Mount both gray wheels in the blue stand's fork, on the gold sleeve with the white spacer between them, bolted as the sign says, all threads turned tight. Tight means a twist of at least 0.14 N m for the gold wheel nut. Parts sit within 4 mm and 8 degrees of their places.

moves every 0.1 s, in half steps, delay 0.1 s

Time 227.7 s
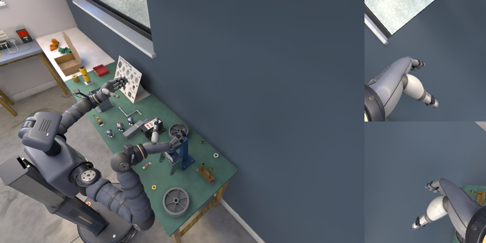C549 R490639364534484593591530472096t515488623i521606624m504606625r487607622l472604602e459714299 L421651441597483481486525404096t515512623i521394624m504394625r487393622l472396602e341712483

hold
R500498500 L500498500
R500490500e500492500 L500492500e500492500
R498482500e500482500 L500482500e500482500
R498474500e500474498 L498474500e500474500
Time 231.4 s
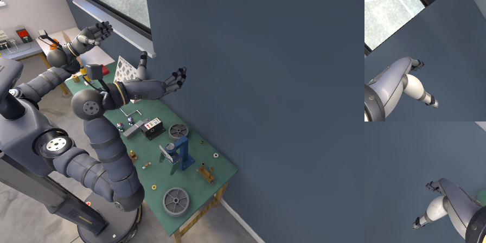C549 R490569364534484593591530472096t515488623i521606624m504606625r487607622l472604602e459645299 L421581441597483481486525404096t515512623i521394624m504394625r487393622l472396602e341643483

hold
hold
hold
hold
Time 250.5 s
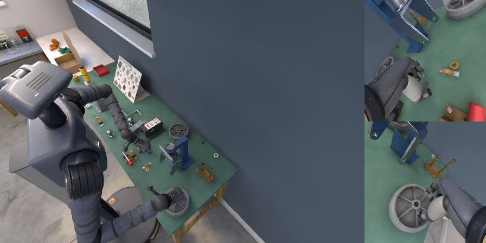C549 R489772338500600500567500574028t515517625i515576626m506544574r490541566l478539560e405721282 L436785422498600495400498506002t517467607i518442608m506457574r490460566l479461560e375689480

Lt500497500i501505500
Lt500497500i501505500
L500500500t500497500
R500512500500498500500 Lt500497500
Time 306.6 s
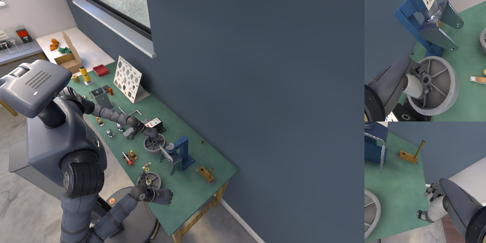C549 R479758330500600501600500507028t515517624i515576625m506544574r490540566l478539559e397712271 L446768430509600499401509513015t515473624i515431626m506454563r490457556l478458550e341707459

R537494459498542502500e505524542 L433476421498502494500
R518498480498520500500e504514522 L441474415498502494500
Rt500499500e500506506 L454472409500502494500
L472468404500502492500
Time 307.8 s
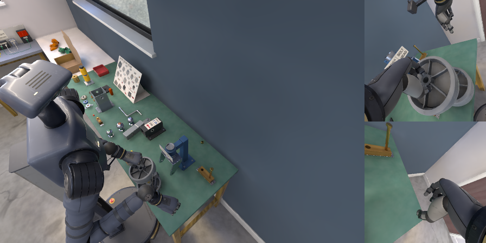C549 R485757323500600500599500483028t515517624i515576625m506544575r490540566l478540560e398715277 L440751371526596497405527516015t515473624i515431626m506454563r490457556l478458550e334721413

L504532482500502498500
L500516496
L498500500498500498500
hold
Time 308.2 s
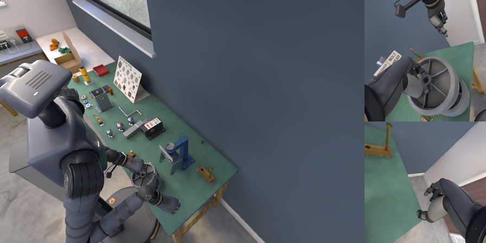C549 R485757323500600500599501483028t515517624i515576625m506544575r490540566l478540560e398715277 L441756367528596496405528517015t515473624i515431626m506454563r490457556l478458550e334721412

hold
L500500500
L500506500498500500500
L500506500
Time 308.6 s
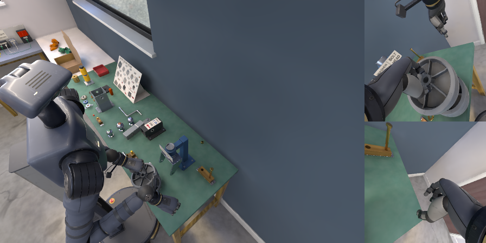C549 R485757323500600500599501483028t515517624i515576625m506544575r490540566l478540560e398715277 L441757367528596496405528517015t515473624i515431626m506454563r490457556l478458550e334721412

L502502500
L506498500
L508496498
L506496498
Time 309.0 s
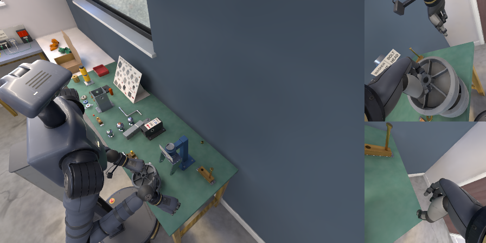C549 R485757323500600500599501483028t515517624i515576625m506544575r490540566l478540560e398715277 L442758367528596495405528516015t515473624i515431626m506454563r490457556l478458550e335722412

L506496498
L508496500500500510500
L512494498502500520500
L514494498504500522500
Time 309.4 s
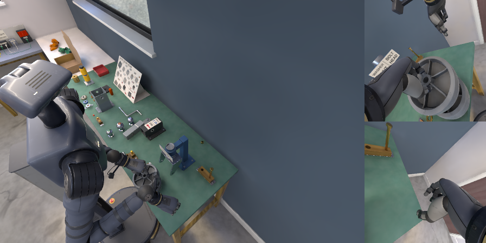C549 R485757323500600500599500483028t515517624i515576625m506544575r490540566l478540560e398715277 L444758367523597496404523516015t515473624i515431626m506454563r490457556l478458550e340723410

L514496498504500522500
L512496498504500522500
L510496498502500518500
L504500498500500510500
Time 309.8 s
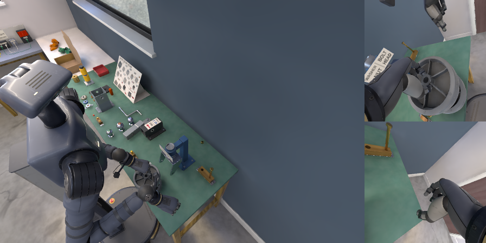C549 R485757323500600500599501483028t515517624i515576625m506544575r490540566l478540560e398715277 L446758366506600499402506517015t515473624i515431626m506454563r490457556l478458550e349726407

L498504502
hold
L496496500500500500500
hold
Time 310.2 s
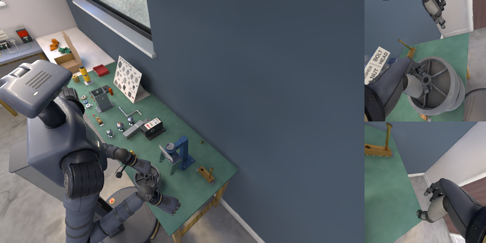C549 R485757323500600500599501483028t515517624i515576625m506544575r490540566l478540560e398715277 L446759367503600499401503517015t515473624i515431626m506454563r490457556l478458550e350726407

hold
L500510500
L500524500
L498528500500500502500
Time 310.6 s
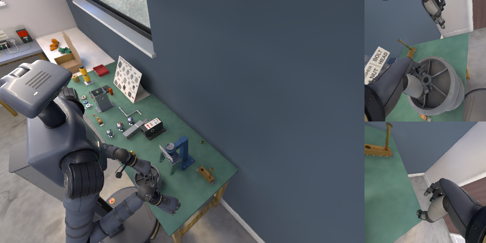C549 R485757323500600500599501483028t515517624i515576625m506544575r490540566l478540560e398715277 L446762366503600499401503517015t515473624i515431626m506454563r490457556l478458550e349726407

L498526500
L500526500
L500526500
L500514500498500500500
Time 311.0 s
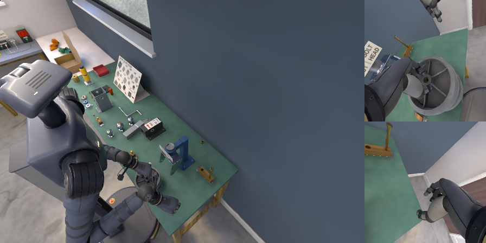C549 R485757323500600500599501483028t515517624i515576625m506544575r490540566l478540560e398715277 L446769366502600499401502517015t515473624i515431626m506454563r490457556l478458550e349726407

hold
hold
L498500500t502469488i506537485
Lt501489497i502513497
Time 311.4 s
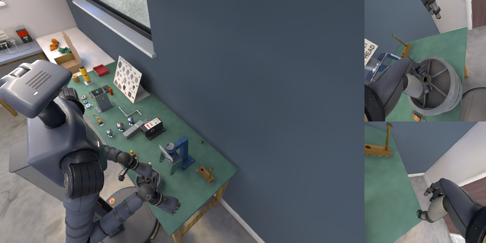C549 R485757323500600500599501483028t515517624i515576625m506544575r490540566l478540560e398715277 L446770366502600498401502517015t515473624i515431626m506454563r490457556l478458550e349726408

L498498500t500501500i500499500
Lt500502500i500498500
Lt501502500i500497500
Lt500503500i500496500
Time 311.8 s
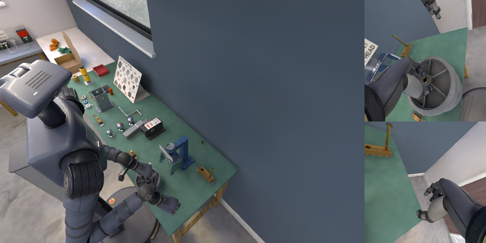C549 R485757323500600500599500483028t515517624i515576625m506544575r490540566l478540560e398715277 L446770366502600498401502517020t515476624i515428626m506454563r490457556l478458550e349726408

Lt500509500i500492500m500501505r500502504l500502504
Lt500507500i500496500m500501506l500501503
Lm500500506r500502507l501502505
Lt500501500m500500506r500500504l501501502
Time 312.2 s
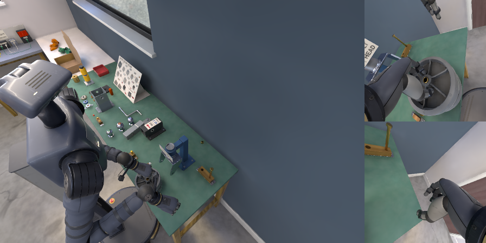C549 R485757323500600500599501483028t515517624i515576625m506544575r490540566l478540560e398715277 L446770366502600498401502517030t515483624i515422626m506455568r490459560l478460554e349726408

L500498502i500501499m500501505r500500504l500500502
L500482502t500499500m500501504r500500502l500500502
L500462500r500500502
L500454498r500500502e508502500
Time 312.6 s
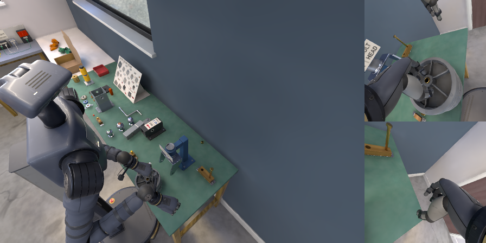C549 R485757323500600500599501483028t515517624i515576625m506544575r490540566l478540560e398715277 L446766366502600498401502517028t515483624i515423625m506456574r490459564l478460557e349726407

L500458500l500500502
L500476502r500501501
L500492500
Ll501500501
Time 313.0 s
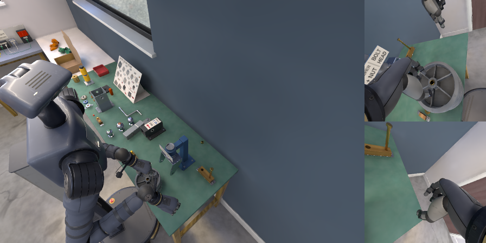C549 R485757323500600500599501483028t515517624i515576625m506544575r490540566l478540560e398715277 L446760366502600498401502517028t515483624i515423625m506456574r490460566l478460559e350726407

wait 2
Lt500503501i500496502m500500505
Lt500512501i503487502m499495523
Lt500522500i505477500m499472544
Lt500524498i505480498m499448543
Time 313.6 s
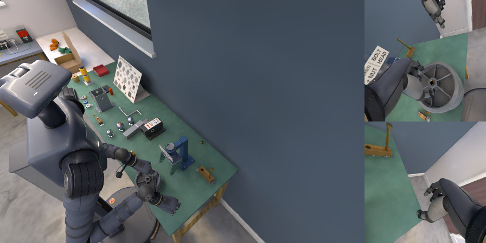C549 R485757323500600500599500483028t515517624i515576625m506544575r490540566l478540560e398715277 L446760366502600498401502517049t515494625i518409627m505451600r490460566l479460559e350726407

Lt500518497i506485497m501446525
Lt500509498
Lm501484500
hold
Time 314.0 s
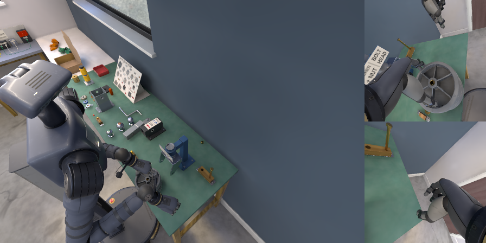C549 R485757323500600500599500483028t515517624i515576625m506544575r490540566l478540560e398715277 L446760366502600498401502517096t515512623i524395624m506397625r490460566l479460559e350726407

hold
hold
L494494512484486506500t500490501i500509501m500506500
L490488524468470515500e486496508
L488488528464466517500t500491501i500508501m500506500e493498532
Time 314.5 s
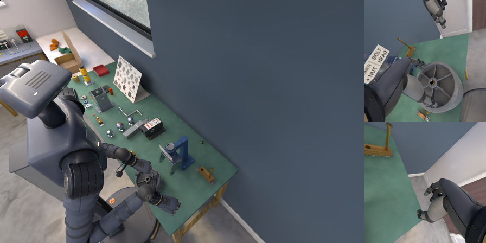C549 R485757323500600500599501483028t515517624i515576625m506544575r490540566l478540560e398715277 L445759368499599489400500509093t515507624i524400625m506397625r490460566l479460559e349725408

L488490528464466517500t500493500i500506500m500506500e495498548
L486492528462464517500t500493500i500506500m500506500e493498550
L488494528462464515500t500494500i500505500m500506500e483496536
L486496526464466515500t500494500i500505500m500505500e472492512
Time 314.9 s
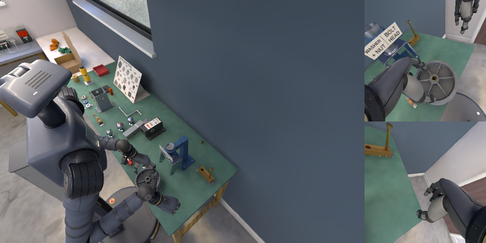C549 R485757323499600500599501483028t515517624i515576625m506544575r490540566l478540560e398715277 L442757373493592461402486484075t515497624i524409625m506405625r490460566l479460559e346725417

R496498502 L484498524464466517500t500494500i500505500m500505500
R480496520e494500506 L486502524464466517500t500494500i500505500m501505500
R459494545e496502504 L486504526462466515500t500495500i500505500m501505500
R441492565e498502506 L484504528462466515500t500495500i500505500m500505500
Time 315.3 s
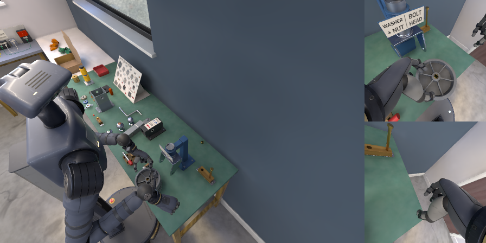C549 R482757326500600500599500483028t515517624i515576625m506544575r490540566l478540560e397715277 L439756377497576435412468466062t515490624i524415625m506411625r490460566l479460559e339723416

R431492575e498506514 L484506526464466517500t500496500i500505500m500505500
R429492579e504510520 L482510524464466517500t500496500i500505500m500505500
R427492579e512514524 L484512522464464515500t500496500i500505500m500505500
R427492577e524518526 L484516522464464515500t500496500i500505500m500505500
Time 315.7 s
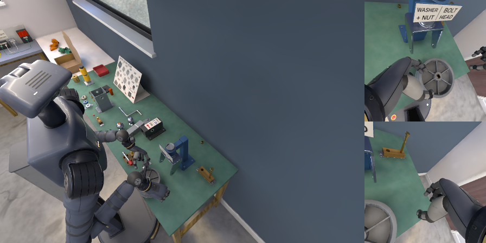C549 R467755343500600500599500483028t515517624i515576625m506544575r490540566l478540560e397717281 L436757383509555417428447456051t515485624i524421625m506418625r490460566l479460559e332720413

R429492577e519520538 L484516522462466517500t500497500i500505500m500505500
R429494577e493516556 L482518522462466517500t500497500i500505500m500505500
R433502573500502502500e473510560 L482520522464466515500t500497500i500505500m500505500
R453524551 L480522522464466515500t500497500i500505500m500505500
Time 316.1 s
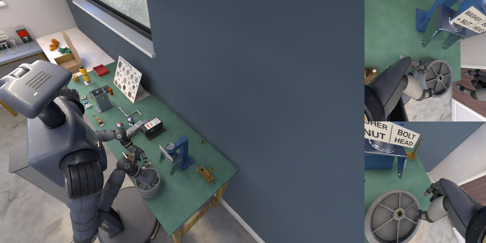C549 R451753360500600500598500482028t515517624i515576625m506544575r490540566l478540560e397721292 L433760387527532409447426458041t515481624i524427625m506424625r490460566l479460559e326718409

R474544526500500500500 L482522520464464517500t500497500i500505500m500505500
R490534508 L484524516464464517500t500497500i500505500m500504500e484490482
L484526516464466515500t500497500i500505500m500505500e482488502
L482528518464466515500t500496500i500505500m500504500e484490502
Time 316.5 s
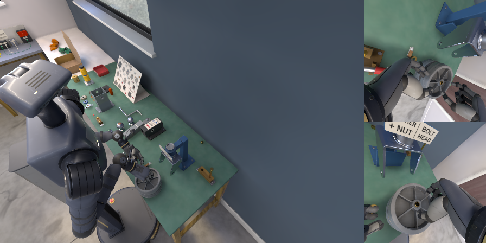C549 R446760365500600500598500482028t515517624i515576625m506544575r490540566l478540560e395721294 L430765392552509415469409472030t515477624i524434625m506431625r490460566l479460559e322715406

L482526518466468515500t500496500i500505500m500504500
L490516510478480510500t500496500i500505500m500504500
Lt500496500i500505500m500504500
Lt500496500i500505500m500505500
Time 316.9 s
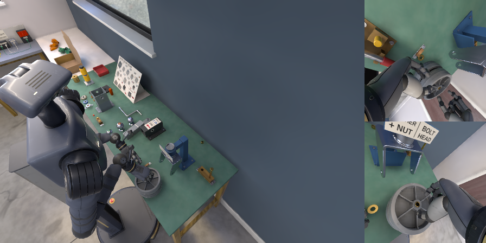C549 R446760366500600500598500482028t515517624i515576625m506544575r490540566l478540560e395721294 L428768395564500424480403484020t515473624i524440625m506436625r490460566l479460559e320714404

Lt500496500m500505500
Lt500496500m500505500
Lt500496500m500505500
Lt500496500
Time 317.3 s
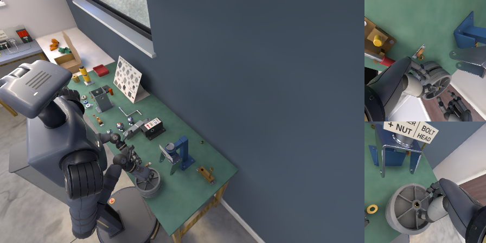C549 R446760365500600500598500482028t515517624i515576625m506544575r490540566l478540560e395721294 L428768395564500423480403483011t515469624i524444625m506441625r490460566l479460559e320714404

Lt500496500
R500502500 L500500500
R500516502 Lt500494498i499503499m500503499r500500499l500500499
R500530502 Lt500498500i500501500m500500501r500499500l500501500
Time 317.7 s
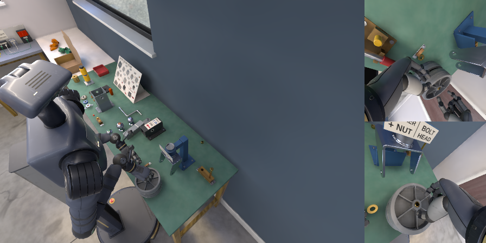C549 R446760366500600500598500482028t515517624i515576625m506544575r490540566l478540560e395721294 L428768395564500423480403483006t515464624i524444625m506444625r490460566l479460559e320714404

R500534502 Lt500496499i500502499m500502499
R500532500e522504492 Lt501490497i499505498m499505498r500500498l500500498
R500528500e532506489 Lt500501501i500498500m500499500r500501500l500500501
R502526500e526504492 Lr500500501l500500501
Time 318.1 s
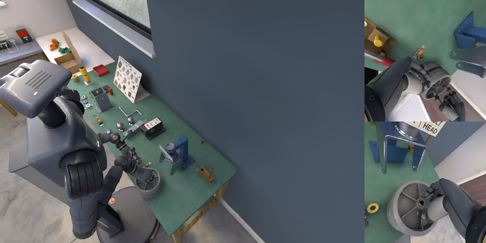C549 R446767366500600500598500482028t515517624i515576625m506544575r490540566l478540560e399721292 L428768395564500423480403483000t516458622i523447624m506448624r490460565l479461558e320714404

R500516500e514502496 Li501497501
hold
hold
hold
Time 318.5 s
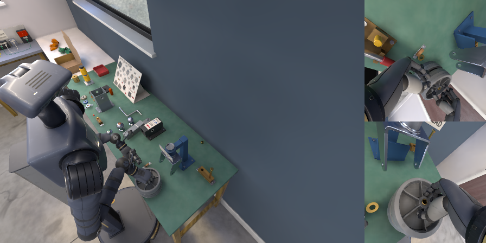C549 R446770366500600500598500482028t515517624i515576625m506544575r490540566l478540560e401722292 L428768395564500423480403483004t515462625i524444625m506444625r490460566l479461560e320714404

hold
Rt500505500i500496500
hold
Ri500496500
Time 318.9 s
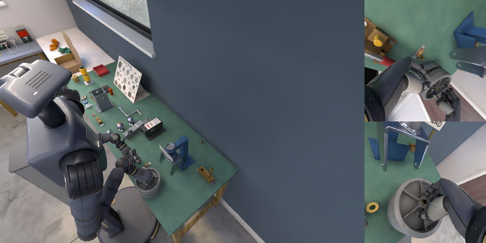C549 R446770366500600500598500482023t515520624i516573625m506543575r490540566l478540560e401722292 L428768395564500423480403483004t515462625i524444625m506444625r490460566l479461560e320714404

Rt500504500i500496500
Ri499496500
Rt499504500i499496500
Rt500499500i500495500
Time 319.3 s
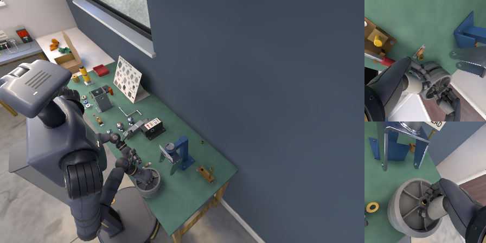C549 R446770366500600500598500482019t515522625i515569626m506543575r490540566l478540560e401722292 L428768395564500423480403483004t515462625i524444625m506444625r490460566l479461560e320714404

Rt500505499i501494499
Rt502523494i503479493m500500497r500500498l501500498
Rt504538485i506465484r500500497
Rt505543481i507461480m500500497l501500497
Rt505543480i508460480m500500497r500500497
Rm500500497r500500497l500500498
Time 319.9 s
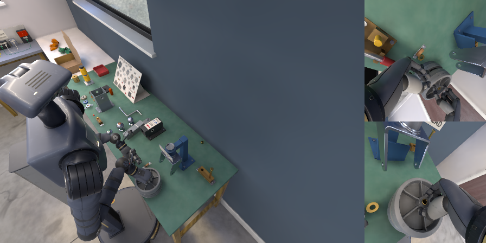C549 R446770366500600500598500482015t516525624i515567625m506544571r490540563l479540557e401722292 L428768395564500423480403483004t515462625i524444625m506444625r490460566l479461560e320714404

Ri508460479m500500497r500500497l500500498
Rm500500497r500500497l500500498
hold
Rm500500497r500501497l500501498
hold
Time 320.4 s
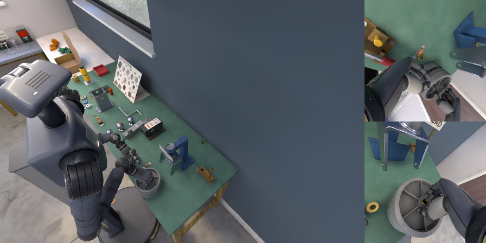C549 R446770366500600500598500482015t516526624i515567625m506544567r490540559l479540554e401722292 L428768395564500423480403483004t515462625i524444625m506444625r490460566l479461560e320714404

Rm500500497l500501498
R504498500500502506500
R512496498502510518500m500501498r499501499l500501499
R518490498506516528500
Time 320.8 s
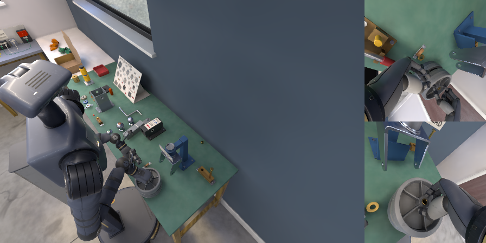C549 R447770366496600500598504480015t516525624i515567625m506544564r490541557l478541552e401722293 L428768395564500423480403483004t515462625i524444625m506444625r490460566l479461560e320714404

R518484498509518530500
R518480498509516530500m500501500r500502499l500500499
R516478498511516530500
R516480498513518530500
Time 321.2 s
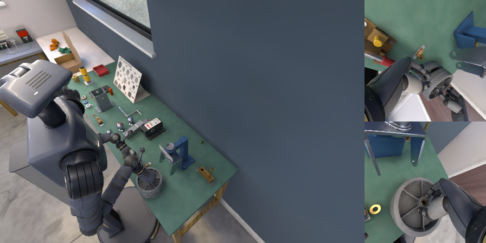C549 R450768365475596508591526469016t516525624i515567625m506545563r490543556l478542551e401723298 L428768395564500423480403483004t515462625i524444625m506444625r490460566l479461560e320714404

R516478496513518530500e514506520
R514482494513516532500e528508508
R512496494515516530500t503527486i506472485e534508497
R512504492514516528500t503525487e532506489
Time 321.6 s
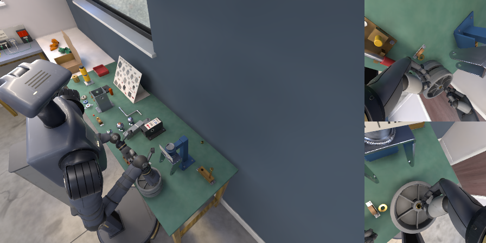C549 R452764365457587522578548461000t517543619i517552620m506545563r490543556l478542551e406725300 L428768395564500423480403483004t515462625i524444625m506444625r490460566l479461560e320714404

R512502492512516526500t498489505i498512505m500498508r500497508l501498507e528504490
R506500496508510514500t499494505i499507504m500498512r500497511l501497509e516502494
R502500500502502504500t499496504m500499510r500498509
Rt500502502i500500502
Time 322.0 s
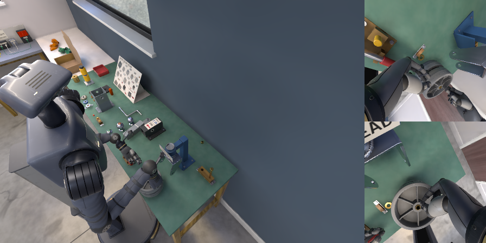C549 R454764364447579533567562459000t515537624i516559625m506543572r490540564l479539558e410725299 L428768395564500423480403483004t515462625i524444625m506444625r490460566l479461560e320714404

Rt500505500i500497500
Rt500505500i500495500
R500494500496500492500t500490500i499506500e508500490
R496480500488496478500t500480500i499516500
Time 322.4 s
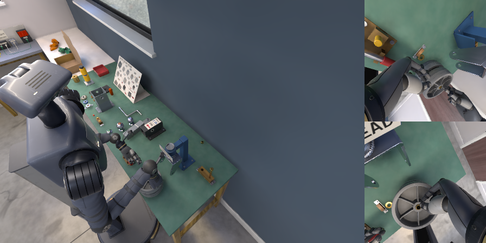C549 R454764364448579532567561458000t515541625i516556626m506543574r490540566l479539560e410725298 L428768395564500423480403483004t515462625i524444625m506444625r490460566l479461560e320714404

R490478502481494466500t500477500i499520500
R484488506479494462500
R478496510479492462500e500498494
R476500512479492462500e502500498
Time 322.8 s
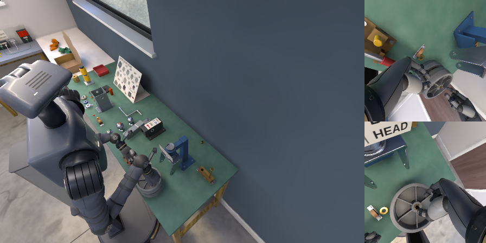C549 R452761365469593518582536455026t515518625i515576626m506544574r490540566l479539560e411725297 L428768395564500423480403483004t515462625i524444625m506444625r490460566l479461560e320714404

R476504510479494462500
R476506510479494462500
R480504510483494468500
hold
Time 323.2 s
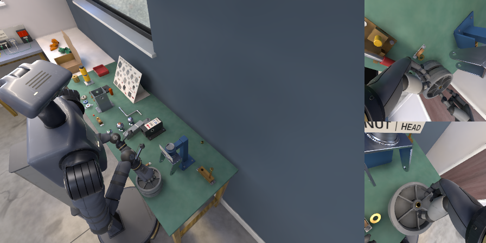C549 R448762367496600502590504457028t515517625i515577626m506543574r490540566l479539560e410725299 L428768395564500423480403483004t515462625i524444625m506444625r490460566l479461560e320714404

R498500502
hold
R500500498500500500500
hold
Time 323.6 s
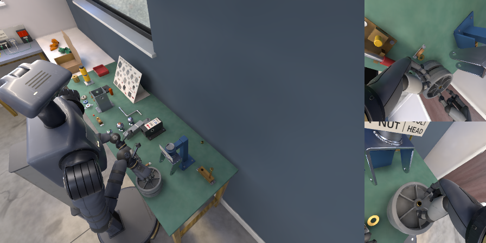C549 R447762367500600500590500457028t515517625i515577626m506544574r490540566l479539560e410725299 L428768395564500423480403483004t515462625i524444625m506444625r490460566l479461560e320714404

R500500500
R500508500
R502526500500502500500
R502536500500504500500
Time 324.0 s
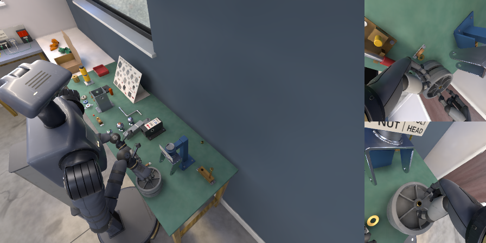C549 R447764367500600500590500457028t515517625i515577626m506543574r490540566l479539560e409725299 L428768395564500423480403483004t515462625i524444625m506444625r490460566l479461560e320714404

R500536500
R498528500
hold
R500502500
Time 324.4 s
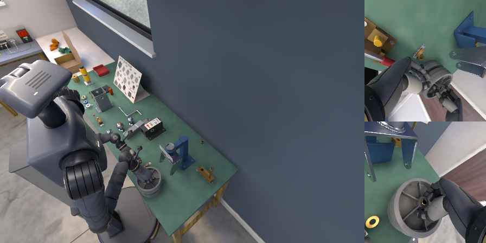C549 R447771367500600500590500455028t515517625i515577626m506544574r490540566l479539560e409725299 L428768395564500423480403483004t515462625i524444625m506444625r490460566l479461560e320714404

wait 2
Rt500506500i500494500
hold
Rt500506500i500494500
Rt500505500i500494500
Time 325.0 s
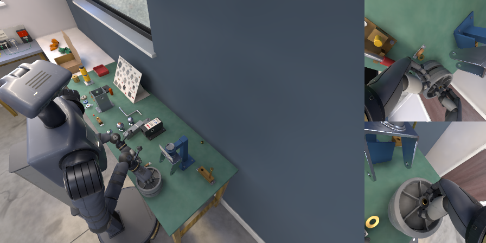C549 R447771367500600500590500456021t515522625i515572626m506543574r490540566l479539560e409725299 L428768395564500423480403483004t515462625i524444625m506444625r490460566l479461560e320714404

Rt500505500i500494500
Rt500501500i500498500
Rt501516496i502484495m500500499r500500499l500501499
Rt503532488i505469487m500500497r500500497l501500498
Rt505544479i508458478l501500497
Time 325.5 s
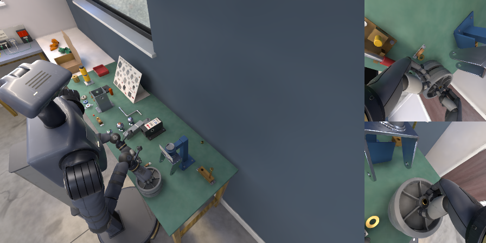C549 R447771367500600500590500456017t515524625i515568626m506543574r490540566l478539559e409725299 L428768395564500423480403483004t515462625i524444625m506444625r490460566l479461560e320714404

Rt505543480m500500497r500500497l501501497
Ri505458478m500500497r500500497l501500497
Rm500500497r500500497l500500498
Rm500500497r500500497l500500498
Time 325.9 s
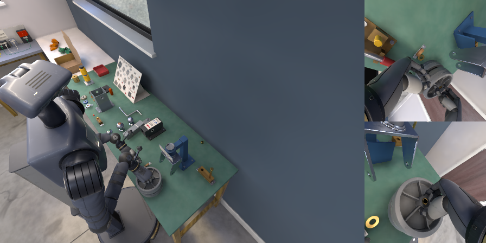C549 R447771367500600500590500456015t514526624i516568625m507544570r490540562l479539555e409725299 L428768395564500423480403483004t515462625i524444625m506444625r490460566l479461560e320714404

hold
Rm500500497r500501497l500501498
hold
Rt507541480m500500497r500501498l500501498
hold
